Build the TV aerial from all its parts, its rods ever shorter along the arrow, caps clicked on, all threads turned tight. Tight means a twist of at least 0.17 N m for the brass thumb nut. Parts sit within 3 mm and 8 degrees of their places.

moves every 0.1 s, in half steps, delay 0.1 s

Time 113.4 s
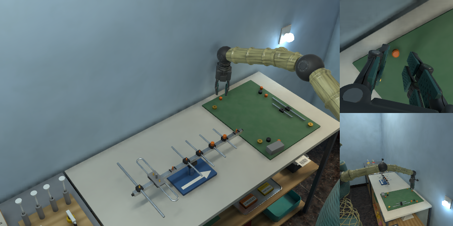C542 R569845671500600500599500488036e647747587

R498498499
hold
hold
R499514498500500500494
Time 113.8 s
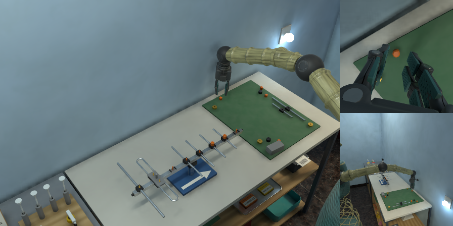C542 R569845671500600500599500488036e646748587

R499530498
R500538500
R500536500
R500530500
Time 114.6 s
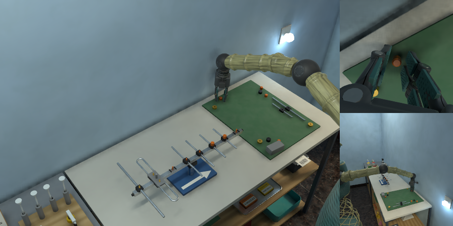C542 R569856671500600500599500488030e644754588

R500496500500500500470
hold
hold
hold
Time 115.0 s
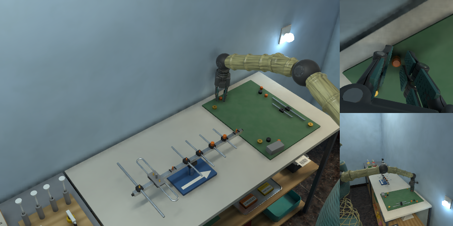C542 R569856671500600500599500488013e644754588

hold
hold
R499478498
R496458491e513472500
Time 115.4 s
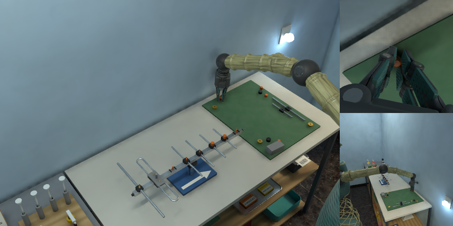C542 R569856671500600500599500488012e645753588

R492448464
R486454435
R479458417
R474462405
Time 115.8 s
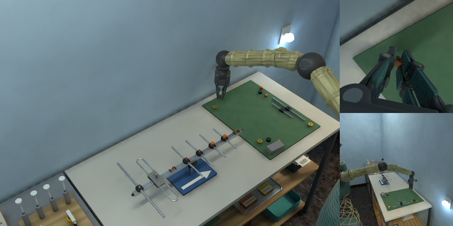C542 R566846661500600501599500488012e648738585

R473464400e507428475
R473466400e505434474
R473466400e500438471
R473466400e497440468
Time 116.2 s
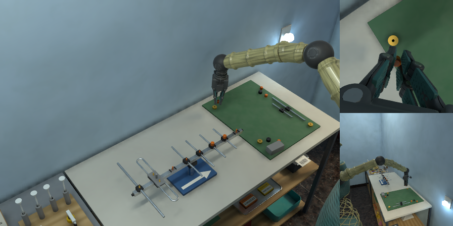C542 R561838640500600501599500488012e649722579

R473466400e496444465
R473466400e492446464
R473466400e490448462
R473466400e488450461
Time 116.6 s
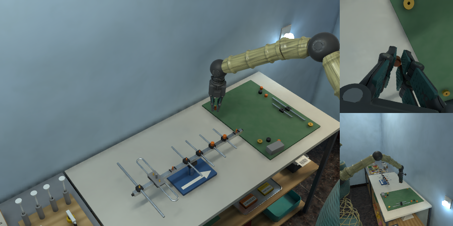C542 R555831618500600501599500488012e648709571

R473466400e489452459
R473466400e488454457
R475468401e486458456
R473468400e484458454
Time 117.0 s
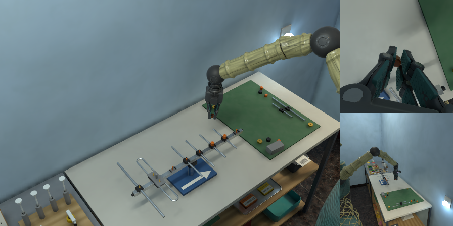C542 R550824596500600501599500488012e645699561

R473470400e482462455
R473472400e482464453
R473474398e480466453
R473478398e480470453
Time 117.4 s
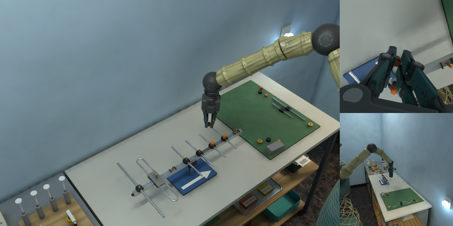C542 R544817574500600500599500487012e640690550

R473480400e479474452
R476486405e478478454
R481490424e482484463
R486496448e486490475
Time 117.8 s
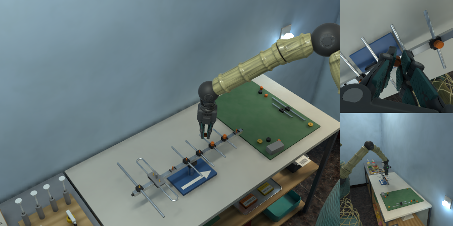C542 R539814552500600500599500487012e635685539

R493500475e495496490
R498500493
hold
hold
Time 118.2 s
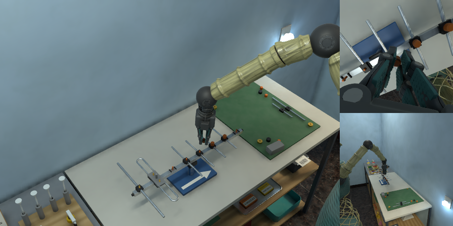C542 R537813547500600500599500487012e634684538

hold
hold
R502502501
hold
hold
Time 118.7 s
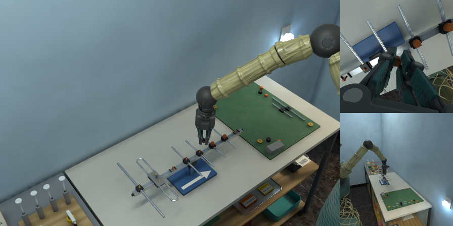C542 R538814548500600500599500487012e634685538

hold
R492510491
R484524485
R480534482
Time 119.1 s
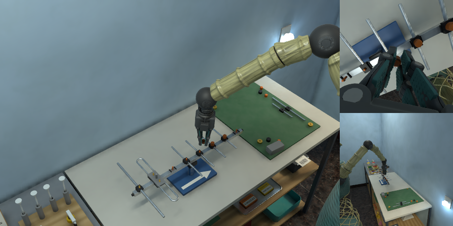C542 R536816546500600500599500487012e632686537

R482534482
R489528488
R495522494
R499516498e495510509
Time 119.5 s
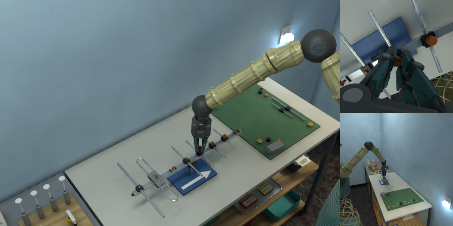C542 R533823543500600500599500487012e627689536

R500512500e497510510
R500520500
R500528500
R500522500
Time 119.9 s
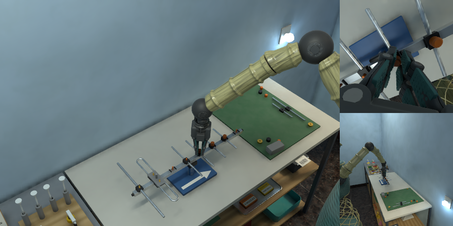C542 R533826543500600500599500487012e625691537

R500518500
R500508500
R500498500
R500494500
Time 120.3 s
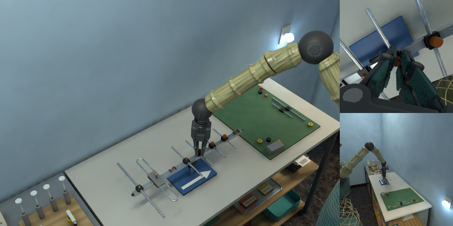C542 R533826543500600500599500487012e626690537

hold
hold
R500494500500500500518
hold
hold
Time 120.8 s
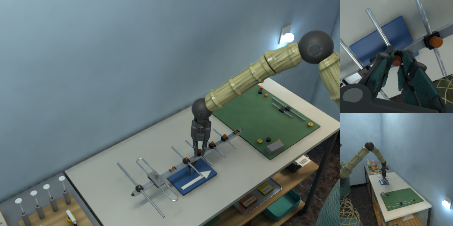C542 R533825543500600499599500487030e626690537

hold
R498488499
R500466500
R511450512500498500506
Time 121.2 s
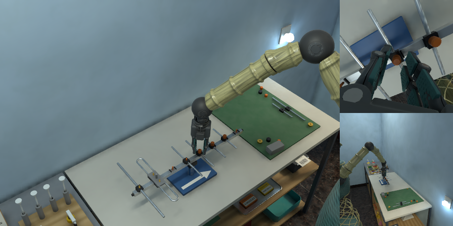C542 R533822543500600500599500488030e627689536

R528444533500492500500e550480523
R545460559500488500500e561488541
R558486579500488500500e562498551
R565508586500486500500e559508555
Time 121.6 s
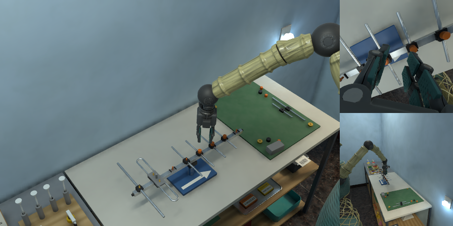C542 R542813555500600500600500495036e640686544

R565514586501486498500e557514554
R565516586501486498500e557516554
R565518586500486500500e556516552
R565520586500486500500e557520548
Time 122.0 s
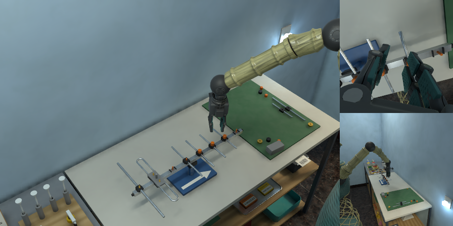C542 R556817575500600499600500506036e653689556

R565520586501486498500e557524548
R565520586501486498500e556524545
R563522585502486501500e554524543
R563524583502486501500e555528541
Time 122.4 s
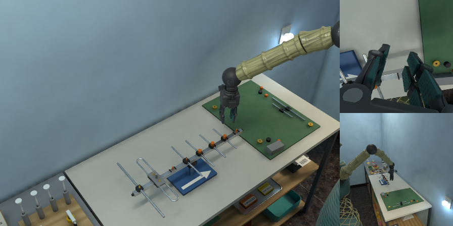C542 R571822594500600499598500517036e666695567

R565524584500486500500e555532541
R563524585500486500500e553532538
R563524585502486499500e552534536
R563522583502486499500
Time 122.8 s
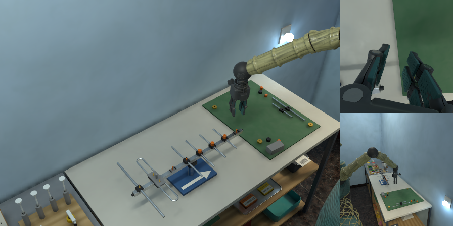C542 R585827613500600500596500528036e678702576

R563522583500486500500
R563522583500486500500e549540531
R563524583500486500500e547542530
R565524584502486499500e544540527
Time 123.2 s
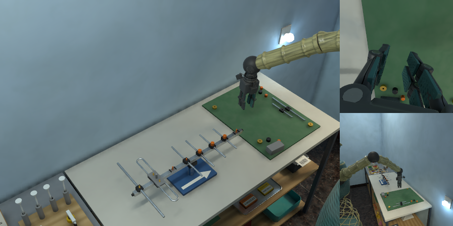C542 R599832632500600499592501539036e690711583

R563522583502486499500e541540524
R563522583502486501500e537542523
R563524583502486501500e533544522
R563524585502486501500e529546521
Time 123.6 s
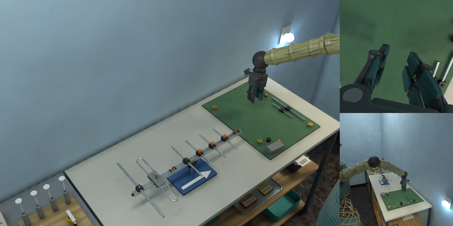C542 R613837651500600500587500549036e698721588

R563524583500486500500e525548520
R563522583501488498500e520546518
R562522581502488499500e518546518
R555518570502488501500
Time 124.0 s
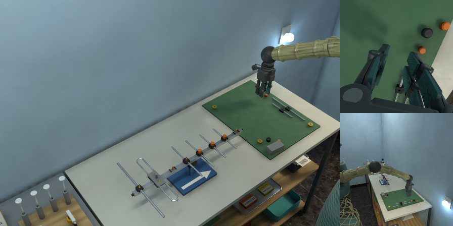C542 R627843670500600499582500557036e703732593

R539514553502490501500
R523506530
R507500510
hold
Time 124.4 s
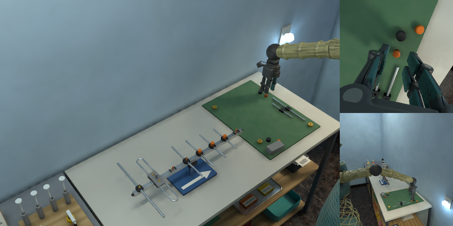C542 R633845678500600500579500561036e704737594

hold
hold
R501500498
R501502498500500500494
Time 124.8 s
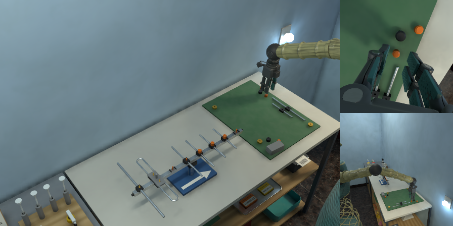C542 R633845678500600500579500561036e704736594

R499514498
R499528498
R500536500
R500534500
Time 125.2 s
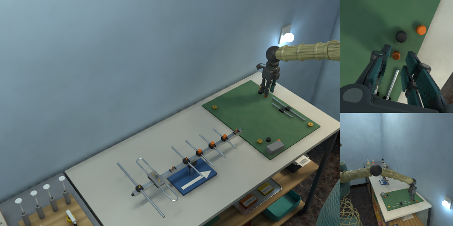C542 R633851678500600500579500561030e703739595

R500530500
R499524498
R499514498
hold
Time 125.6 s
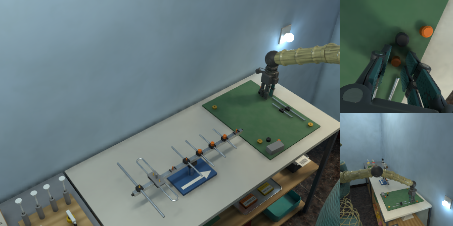C542 R633856678500600500579500561030e701741596

hold
R501496498500500500470
hold
hold
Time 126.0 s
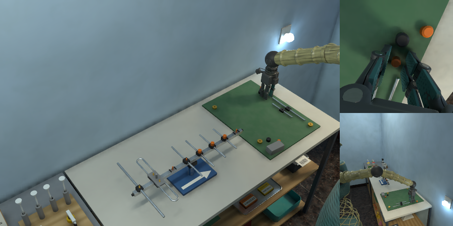C542 R633856678500600500579500561016e701741596

hold
hold
hold
hold
hold
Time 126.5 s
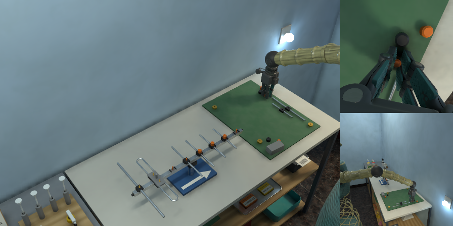C542 R633856678500600500579500561012e701741596

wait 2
R497476497e511494497
R492456491
R475450470
R454458443
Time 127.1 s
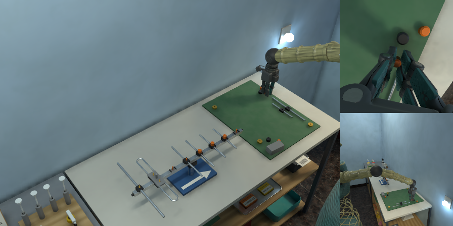C542 R631849675499600500579500561012e703737595

R438466426
R432472418e483460487
R430472417e481464486
R434474420e475462484
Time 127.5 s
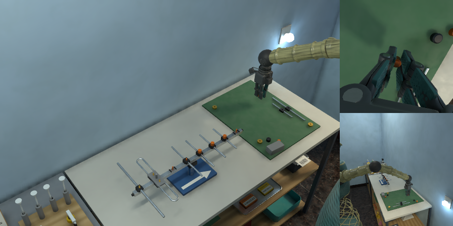C542 R617843658500600501579500561012e699727591

R432476418e470462483
R430476417e468464482
R429474415e464464481
R431472415e462464481
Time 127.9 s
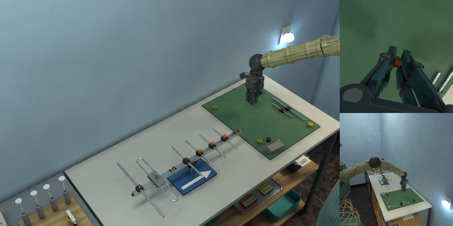C542 R602837640500600500579500561012e692719587

R432474418e460466480
R432476418e456468479
R430476419e455470476
R430474417e453470476
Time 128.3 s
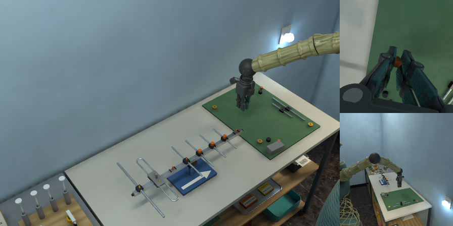C542 R587832622500600500579500561012e682711582

R432474418e452470473
R432474418e450472473
R432474418500498500500e450476473
R432474418e448476470
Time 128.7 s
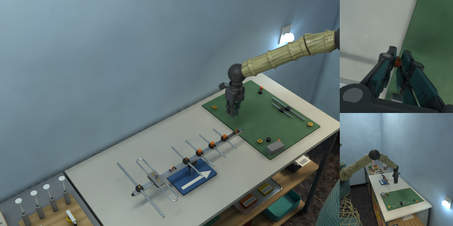C542 R572827603500600500579500561012e670704576

R430476417e447478468
R432476418e447480468
R433476416e447482466
R432476418e446484463
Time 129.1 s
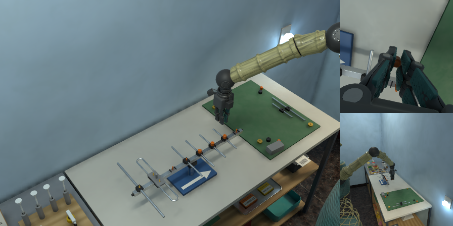C542 R557821585500600500579499561012e658700568

R430478417e444486463
R430480417e442488462
R432482418e443490460
R430482417e443492458
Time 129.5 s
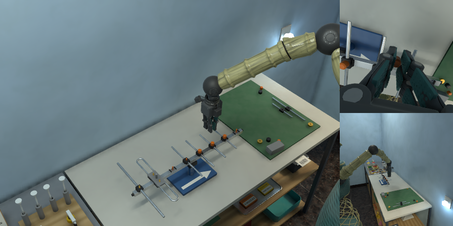C542 R542817566501600500579499561012e645697559

R430484417e441496458
R431488415e441498458
R432490418e442500456
R436492421e444504457
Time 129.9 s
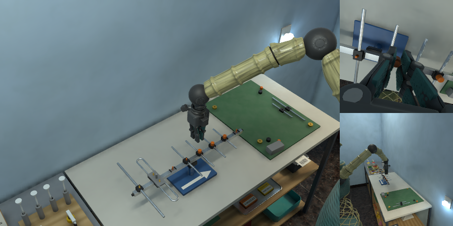C542 R526814548501600500579499561012e631696549

R450496437e456506466
R466500459e471504477
R483498480e486502490
R496498493e499502498
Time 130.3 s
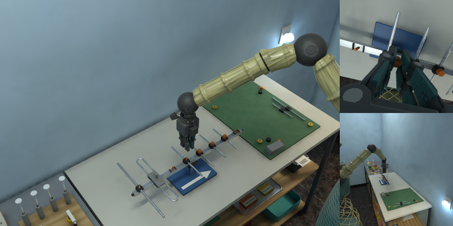C542 R518814538501600500579499561012e624697543

hold
R500500500
hold
hold
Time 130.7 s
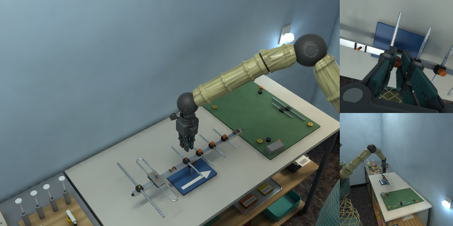C542 R518814538500600500579500561012e624697543

hold
R502502501
hold
R500500500
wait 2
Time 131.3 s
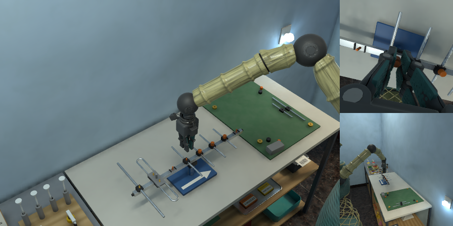C542 R518814538500600500579500561012e624697543

R500512487
R500524477
R500532473
R499534475
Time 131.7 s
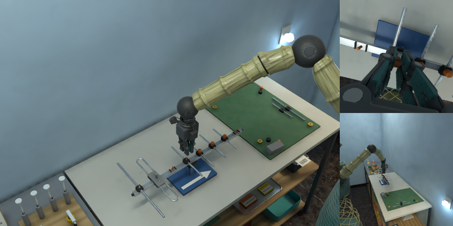C542 R518819534500600500579500561012e621698542

R501530484
R500524492
R501516498
R500514500
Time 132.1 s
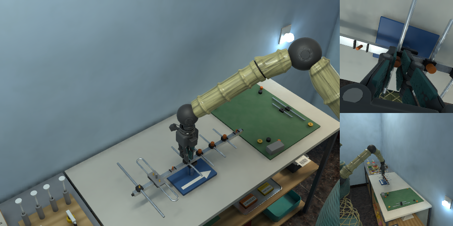C542 R518824532500600500579500561012e619700540

R500522500e493514508
R500532500
R500530500
R500516500
